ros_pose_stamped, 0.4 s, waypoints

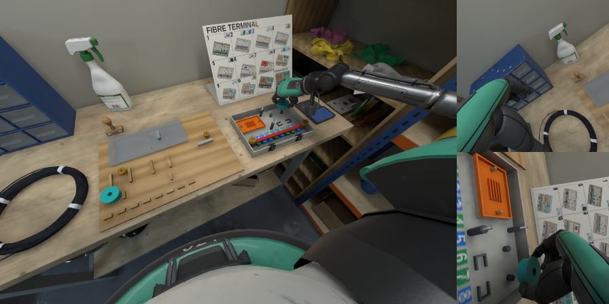R 526 -401 968, 34 -31 -89, 69 72 1, 24, tips 15 19 125, 15 73 126, 6 43 73, -10 41 65, -21 39 59. L 361 378 1302, 0 -1 -100, -99 -16 0, 96, tips 15 12 123, 21 -106 124, 4 -106 125, -13 -107 122, -28 -104 102. Base. Head -18 52. Camera 95 -23 1364, 54 -19 -82, -30 -95 2
right_pose: {position: {x: 0.5259, y: -0.4012, z: 0.9676}, orientation: {x: 0.364, y: 0.901, z: -0.083, w: 0.222}}
right_gripper: {position: 0.0244}
right_thumb: {thumb_x: 0.0150, thumb_y: 0.0186, thumb_z: 0.1247}
right_index: {index_x: 0.0152, index_y: 0.0727, index_z: 0.1259}
right_middle: {middle_x: 0.0064, middle_y: 0.0433, middle_z: 0.0730}
right_ring: {ring_x: -0.0096, ring_y: 0.0406, ring_z: 0.0649}
right_little: {little_x: -0.0210, little_y: 0.0392, little_z: 0.0586}
left_pose: {position: {x: 0.3610, y: 0.3777, z: 1.3016}, orientation: {x: 0.763, y: -0.647, z: 0.003, w: 0.002}}
left_gripper: {position: 0.0960}
left_thumb: {thumb_x: 0.0151, thumb_y: 0.0120, thumb_z: 0.1231}
left_index: {index_x: 0.0211, index_y: -0.1057, index_z: 0.1242}
left_middle: {middle_x: 0.0040, middle_y: -0.1062, middle_z: 0.1253}
left_ring: {ring_x: -0.0125, ring_y: -0.1069, ring_z: 0.1215}
left_little: {little_x: -0.0281, little_y: -0.1044, little_z: 0.1022}
base: {forward: 0.0000, left: 0.0000, turn_left: 0.000}
head: {pan: -0.307, tilt: 0.906}

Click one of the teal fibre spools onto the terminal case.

right_pose: {position: {x: 0.5306, y: -0.4166, z: 0.9489}, orientation: {x: 0.374, y: 0.896, z: -0.085, w: 0.222}}
right_gripper: {position: 0.0207}
right_thumb: {thumb_x: 0.0150, thumb_y: 0.0213, thumb_z: 0.1244}
right_index: {index_x: 0.0153, index_y: 0.0703, index_z: 0.1257}
right_middle: {middle_x: 0.0063, middle_y: 0.0434, middle_z: 0.0732}
right_ring: {ring_x: -0.0097, ring_y: 0.0406, ring_z: 0.0650}
right_little: {little_x: -0.0207, little_y: 0.0392, little_z: 0.0587}
left_pose: {position: {x: 0.3610, y: 0.3779, z: 1.3015}, orientation: {x: 0.763, y: -0.647, z: 0.003, w: 0.002}}
base: {forward: 0.0000, left: -0.0001, turn_left: 0.000}
